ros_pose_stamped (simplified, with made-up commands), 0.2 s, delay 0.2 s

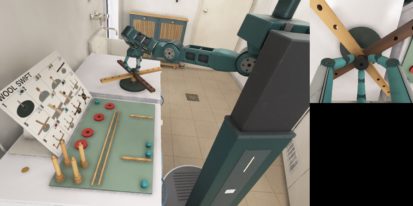R 484 451 112, 0 0 -100, -80 60 0, 40, tips 0 -29 152, 24 14 152, -24 14 152. Base. Camera -563 505 621, 79 -17 -58, -12 -99 12
pose: {position: {x: 0.4838, y: 0.4508, z: 0.1123}, orientation: {x: 0.449, y: -0.894, z: -0.001, w: 0.000}}
gripper: {position: 0.0404}
thumb: {thumb_x: 0.0000, thumb_y: -0.0292, thumb_z: 0.1519}
index: {index_x: 0.0243, index_y: 0.0140, index_z: 0.1519}
middle: {middle_x: -0.0245, middle_y: 0.0141, middle_z: 0.1518}
base: {forward: 0.0000, left: 0.0000, turn_left: 0.000}

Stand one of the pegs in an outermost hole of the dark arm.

pose: {position: {x: 0.4755, y: 0.4587, z: 0.1385}, orientation: {x: 0.464, y: -0.886, z: -0.001, w: 0.000}}
gripper: {position: 0.0315}
thumb: {thumb_x: 0.0000, thumb_y: -0.0255, thumb_z: 0.1520}
index: {index_x: 0.0205, index_y: 0.0122, index_z: 0.1522}
middle: {middle_x: -0.0200, middle_y: 0.0114, middle_z: 0.1527}
base: {forward: -0.0001, left: 0.0000, turn_left: 0.001}
